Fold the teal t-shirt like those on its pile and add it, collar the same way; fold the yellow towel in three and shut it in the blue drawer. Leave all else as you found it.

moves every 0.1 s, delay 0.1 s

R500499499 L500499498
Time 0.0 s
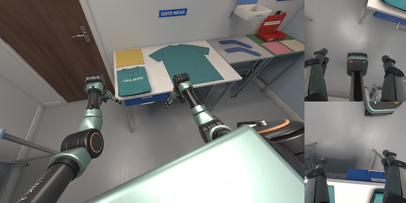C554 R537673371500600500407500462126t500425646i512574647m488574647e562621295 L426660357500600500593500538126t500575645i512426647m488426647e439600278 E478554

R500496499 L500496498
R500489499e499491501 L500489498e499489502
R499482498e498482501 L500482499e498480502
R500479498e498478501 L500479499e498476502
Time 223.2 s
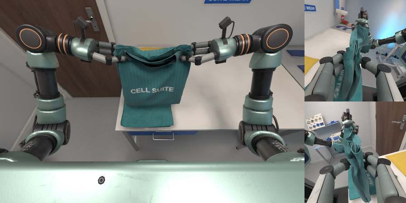C558 R523564335404528505510520597005t500490643i512512645m488512646e591607281 L472564335596527502508480402006t500511643i512487646m488488646e404608283 E500558

hold
hold
hold
hold
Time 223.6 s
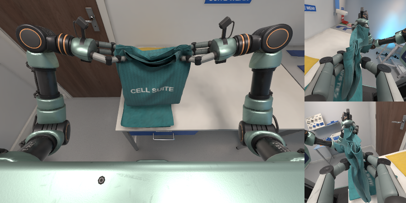C558 R523564335404528505510520597005t500490643i512512645m488512646e591607281 L472564336596527502508480402006t500511643i512487646m488488646e404608283 E500558

hold
R498499496 L498499496
R496500493 L496500493
R495500491 L494500491
R494500489 L494500489
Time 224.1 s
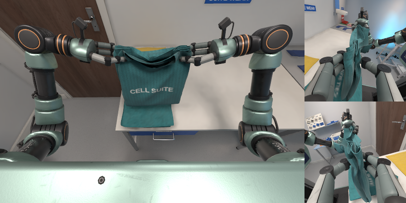C558 R522564334404528505510520597005t500490643i512512645m488512646e591607281 L471564334596527503508480402006t500511643i512487646m488488646e402608282 E500558

R493500488 L493500488
R493501488500499500500 L493501487
R493501487 L493501486
R493502486 L493501486
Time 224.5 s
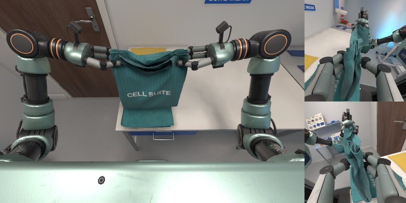C558 R519564329404528504510520598005t500490643i512512645m488512646e590610278 L468565329596528503509480402006t500511643i512487646m488488646e392605275 E500558

R494502485 L493502485500499500500
R495502485 L494503484
R495502485500499500500 L495503484
R496504485 L496503485
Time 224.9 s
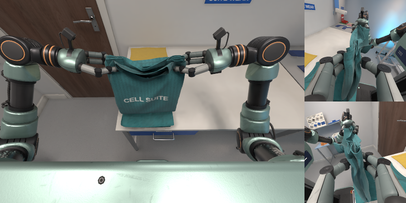C558 R516566323404528504510520598005t500490643i512512645m488512646e590612275 L465566323596528504510480402006t500511643i512487646m488488646e380600266 E500558

R498504486 L497503485
R500504485 L499503484
R501504484 L500504484
R501505484 L501505484
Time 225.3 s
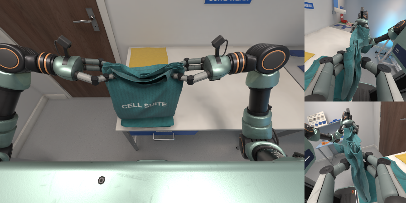C558 R515567318404528503509520598005t500490643i512512645m488512646e593613271 L464567318596528504510480403006t500511643i512487646m488488646e372594259 E500558

R501505485 L500505484
R501505487 L499505486
R501505490 L500505489
R501506492 L500506492
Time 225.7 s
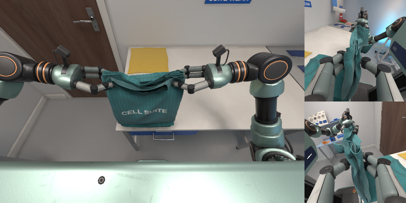C558 R515570312404528503509520598005t500490643i512512645m488512646e600612264 L464570312596528504509480402006t500511643i512487646m488488646e362578250 E500558

R501506495 L500506495
R501506497499500500500 L500506497499500500500
R500506498 L500506498
R500506498499500500500 L500506499499499500500
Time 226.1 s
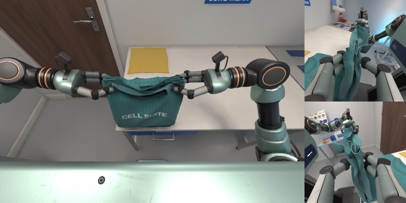C558 R515573310404528503509520597005t500490643i512512645m488512646e602611260 L464573310596527503509480403006t500511643i512487646m488488646e359569247 E500558

R501504499 L500504498
R501503499 L500503498
R501502499 L500502498
hold
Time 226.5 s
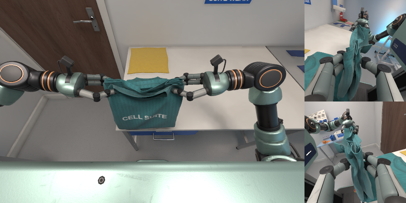C558 R515575310404528503509521597005t500490643i512512645m488512646e601613258 L464575310596527504510479403006t500511643i512487646m488488646e359569246 E500558

hold
hold
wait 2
R501499498
L500499498
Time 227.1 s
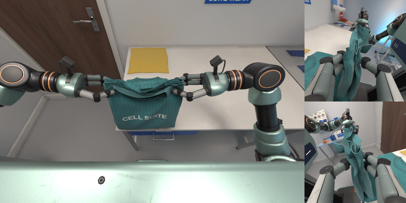C558 R515576310404528503509521597005t500490643i512512645m488512646e602612258 L464576310596527504510479403006t500511643i512487646m488488646e359569246 E500558

hold
hold
hold
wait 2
R500497498 L500497498
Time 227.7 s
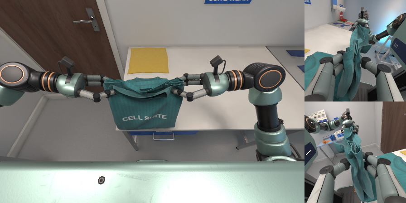C558 R515576310404528503509521597005t500490643i512512645m488512646e602612258 L464576310596527504510479403006t500511643i512487646m488488646e359568246 E500558

R500496498 L500496497
R501496497 L500496497500501500500
R501495497500499500500 L500495497
R500495497 L500495497500501500500
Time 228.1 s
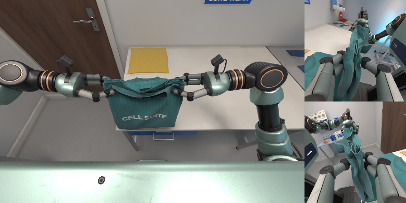C558 R515574310404528503509521597005t500490643i512512645m488512646e603612258 L464574309596527503509479403006t500511643i512487646m488488646e358565246 E500558

R500495498500499501500 L500495497
R500495497 L500495497500501500500
R500495497501499500500 L500495496501502500500
R500496496501498500500 L500496496
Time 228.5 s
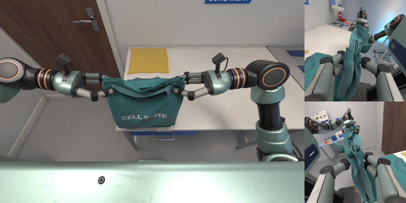C558 R515573309404527501507521597005t500490643i512512645m488512646e603611259 L464573309596528502508479403006t500511643i512487646m488488646e358564246 E500558

R501497496 L500496496500501500500
R501497496500499500500 L500497495500501500500
R501498496500499500500 L500498495500501500500
R501498496500499500500 L500498495500501500500e497483500
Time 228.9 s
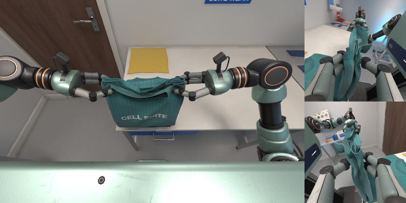C558 R515571307404527499505520598005t500490643i512512645m488512646e603611260 L464572307596528500506480402006t500511643i512487646m488488646e357559246 E500558

R500498496500499500500 L500498496e498486501
R500499497 L500500497e500497501
R501501498 L500501498499500500500e501506500
R501503499499500500500 L500503498e502510500
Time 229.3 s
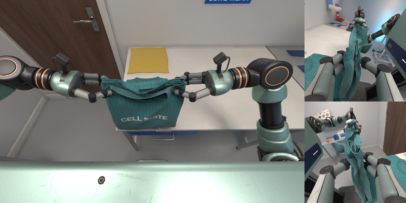C558 R515571307404527498504520598005t500490643i512512645m488512646e603611260 L464572307596528499505479402006t500511643i512487646m488488646e357556246 E500558

R501505499 L500504498e501513499
R500506500499500500500 L500505499499500500500e503518499
R500506500498500500500 L499505500e504524500
R500504502498501500500 L499504502498500500500
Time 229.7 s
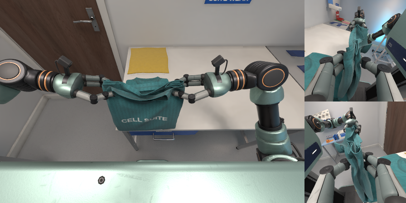C558 R515574307404527498504522597005t500490643i512512645m488512646e602612259 L464574307596527499505478403006t500511643i512487646m488488646e357562246 E500558

R501504506498501500500 L500504505497499500500
R501504509497501500500 L500503509497499500500
R501503511497501500500 L500503511497499501500
R500503512497501499500 L500504512497499501500
